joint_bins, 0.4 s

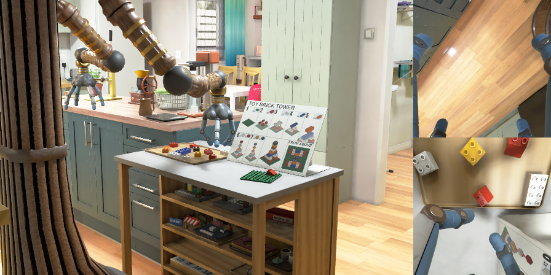R joints 51 38 -84 87 38 -92 75, 654 -235 87, -1 -1 -100, 74 -68 0, 42, tips 0 -31 179, 146 0 157, 0 31 179, -146 0 158. L joints -4 47 86 97 -48 -98 1, 454 675 187, 0 0 -100, 0 -100 0, 195, tips 0 110 179, 110 0 179, 0 -110 179, -110 0 179. Torso joints 567. Base. Camera -770 -1884 529, 62 76 -19, 77 -64 0

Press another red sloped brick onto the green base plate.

113 120 136 117 119 134 162 55 128 128 128 128 128 128 128 128 128 128 128 128 128 128 128 128 128 128 128 255 128 128 128 128 128 128 128 128 128 128 128 128 128 128 128 128
